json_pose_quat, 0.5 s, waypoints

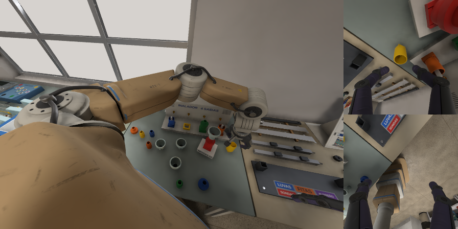R 337 -199 236, -10 3 -100, -27 -96 0, 126, tips 0 -74 146, 0 74 147. L 520 70 99, 37 -4 -93, 10 99 0, 51, tips 0 34 146, 0 -34 146. Base. Head 48 45. Camera 74 58 608, 47 52 -71, 74 -67 0
{"right": {"position": [0.337, -0.199, 0.236], "rotation": [0.007, -0.990, 0.134, 0.049], "gripper": 0.126, "thumb": [0.000, -0.074, 0.146], "index": [0.000, 0.074, 0.147]}, "left": {"position": [0.520, 0.070, 0.099], "rotation": [0.188, 0.050, 0.981, -0.009], "gripper": 0.051, "thumb": [0.000, 0.034, 0.146], "index": [0.000, -0.034, 0.146]}, "base": [0.000, 0.000, 0.000], "head": [0.830, 0.794]}

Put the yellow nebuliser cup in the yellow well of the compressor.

{"right": {"position": [0.336, -0.198, 0.236]}, "left": {"position": [0.520, 0.071, 0.073], "rotation": [0.193, 0.048, 0.980, -0.009], "gripper": 0.052}}
